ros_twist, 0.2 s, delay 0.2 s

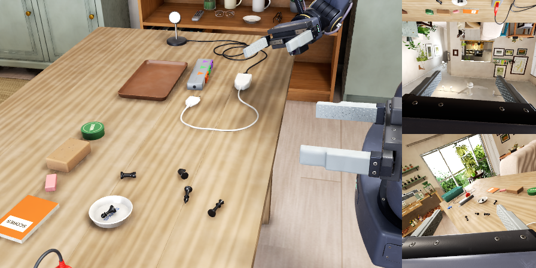R 399 -81 1006, 38 92 -7, 86 -38 -35, 110. L 234 358 1085, 100 1 -7, 0 100 5, 110. Camera 186 858 1385, 32 -79 -53, -93 -36 -3

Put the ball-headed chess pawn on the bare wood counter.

right_twist: {linear: {x: -0.004, y: -0.002, z: 0.004}, angular: {x: 0.00, y: 0.00, z: 0.00}}
right_gripper: {position: 0.110}
left_twist: {linear: {x: 0.034, y: -0.009, z: -0.010}, angular: {x: 0.17, y: 0.06, z: -0.09}}
left_gripper: {position: 0.110}
